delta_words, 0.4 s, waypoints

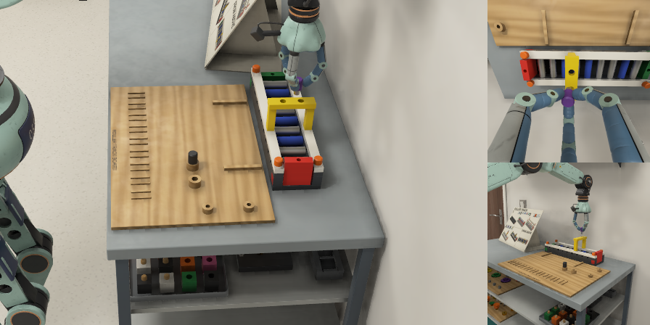R 167 908 1394, 3 100 -1, 38 -1 92, 15, tips 0 -16 145, 13 7 145, -13 8 145. Base. Camera 1951, 4 63 78, 100 -6 0

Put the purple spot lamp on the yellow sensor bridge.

R right 11 down 10 away 7 tipaway 0 close 15t500508497i490494495m510494495 B500500500
